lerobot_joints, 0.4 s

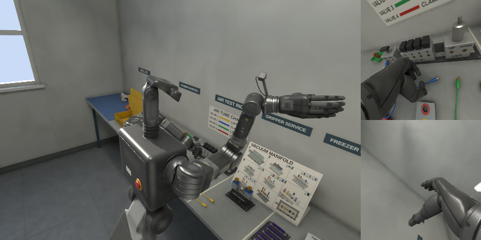R joints 75 -15 12 117 -72 -66 68, 416 -408 729, 86 -50 10, -51 -83 21, 96, tips 15 -12 123, 21 106 124, 4 106 125, -13 107 122, -28 104 102. L joints 84 50 -119 104 28 -52 119, 504 246 62, 11 -23 -97, -89 -45 0, 7, tips 17 -31 106, 18 -63 107, 7 -44 74, -10 -40 66, -21 -39 59. Torso joints 367. Base. Camera -344 -636 924, 55 73 -41, 81 -59 3
{"right_j1.pos": 75.0, "right_j2.pos": -14.8, "right_j3.pos": 11.9, "right_j4.pos": 116.6, "right_j5.pos": -72.0, "right_j6.pos": -65.9, "right_j7.pos": 68.4, "right_grip.pos": 100, "right_thumb_x.pos": 14.9, "right_thumb_y.pos": -12.0, "right_thumb_z.pos": 123.1, "right_index_x.pos": 21.1, "right_index_y.pos": 105.6, "right_index_z.pos": 124.2, "right_middle_x.pos": 3.9, "right_middle_y.pos": 106.3, "right_middle_z.pos": 125.3, "right_ring_x.pos": -12.5, "right_ring_y.pos": 106.7, "right_ring_z.pos": 121.6, "right_little_x.pos": -28.1, "right_little_y.pos": 104.4, "right_little_z.pos": 102.2, "left_j1.pos": 83.5, "left_j2.pos": 49.8, "left_j3.pos": -119.3, "left_j4.pos": 103.6, "left_j5.pos": 27.7, "left_j6.pos": -51.8, "left_j7.pos": 119.5, "left_grip.pos": 8, "left_thumb_x.pos": 17.4, "left_thumb_y.pos": -30.9, "left_thumb_z.pos": 106.3, "left_index_x.pos": 17.8, "left_index_y.pos": -63.1, "left_index_z.pos": 107.3, "left_middle_x.pos": 6.6, "left_middle_y.pos": -43.5, "left_middle_z.pos": 73.8, "left_ring_x.pos": -9.8, "left_ring_y.pos": -40.0, "left_ring_z.pos": 66.0, "left_little_x.pos": -21.1, "left_little_y.pos": -39.1, "left_little_z.pos": 59.4, "t1.pos": 366.8, "forward.pos": 0.0, "left.pos": 0.0, "turn_left.pos": 0.0}

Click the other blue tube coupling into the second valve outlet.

{"right_j1.pos": 75.0, "right_j2.pos": -14.8, "right_j3.pos": 11.9, "right_j4.pos": 116.6, "right_j5.pos": -72.0, "right_j6.pos": -65.9, "right_j7.pos": 68.4, "right_grip.pos": 100, "right_thumb_x.pos": 14.9, "right_thumb_y.pos": -12.0, "right_thumb_z.pos": 123.1, "right_index_x.pos": 21.1, "right_index_y.pos": 105.6, "right_index_z.pos": 124.2, "right_middle_x.pos": 3.9, "right_middle_y.pos": 106.3, "right_middle_z.pos": 125.3, "right_ring_x.pos": -12.6, "right_ring_y.pos": 106.7, "right_ring_z.pos": 121.6, "right_little_x.pos": -28.2, "right_little_y.pos": 104.3, "right_little_z.pos": 102.2, "left_j1.pos": 81.2, "left_j2.pos": 47.5, "left_j3.pos": -119.1, "left_j4.pos": 100.3, "left_j5.pos": 26.5, "left_j6.pos": -50.4, "left_j7.pos": 120.0, "left_grip.pos": 12, "left_thumb_x.pos": 17.4, "left_thumb_y.pos": -27.9, "left_thumb_z.pos": 106.3, "left_index_x.pos": 17.8, "left_index_y.pos": -65.1, "left_index_z.pos": 107.3, "left_middle_x.pos": 6.6, "left_middle_y.pos": -43.5, "left_middle_z.pos": 73.2, "left_ring_x.pos": -9.9, "left_ring_y.pos": -40.4, "left_ring_z.pos": 65.8, "left_little_x.pos": -20.8, "left_little_y.pos": -39.1, "left_little_z.pos": 59.5, "t1.pos": 366.9, "forward.pos": 0.0, "left.pos": -0.1, "turn_left.pos": 0.0}
